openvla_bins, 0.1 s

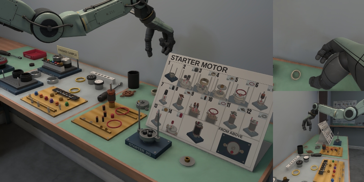R 91 -169 1215, -2 89 45, 87 -21 45, 56, tips 20 19 149, 31 94 150, 8 94 150, -13 49 80. Base. Camera 580, -1 -91 -42

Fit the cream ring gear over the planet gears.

129 135 140 128 132 129 124 128 128 128 128 128 128 128 128 128 128 128 128 128 128 128
